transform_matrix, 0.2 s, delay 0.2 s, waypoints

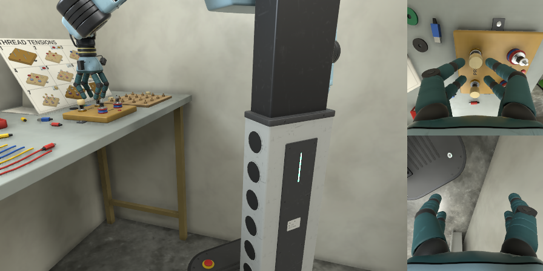R 134 -260 528, 22 -1 -98, 88 -42 20, 112, tips 19 -66 131, 19 66 131, -19 66 131, -19 -66 131. L 414 444 907, 0 0 -100, -68 -73 0, 34, tips 19 25 131, 19 -25 131, -19 -24 131, -19 25 131. Base. Camera -653 503 1076, 86 -40 -31, -42 -91 -1
right matrix: 0.415 0.883 0.218 0.134 0.906 -0.422 -0.013 -0.260 0.081 0.203 -0.976 0.528; gripper: 0.112; thumb: 0.019 -0.066 0.131; index: 0.019 0.066 0.131; middle: -0.019 0.066 0.131; ring: -0.019 -0.066 0.131
left matrix: 0.730 -0.683 0.000 0.414 -0.683 -0.730 -0.001 0.444 0.001 0.001 -1.000 0.907; gripper: 0.034; thumb: 0.019 0.025 0.131; index: 0.019 -0.025 0.131; middle: -0.019 -0.024 0.131; ring: -0.019 0.025 0.131
base: 0.000 0.000 0.000

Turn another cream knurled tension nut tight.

right matrix: 0.415 0.883 0.220 0.134 0.905 -0.426 0.000 -0.260 0.093 0.199 -0.976 0.528
left matrix: 0.946 0.326 0.003 0.410 0.326 -0.946 -0.003 0.426 0.001 0.004 -1.000 0.907
base: 0.000 0.000 0.001
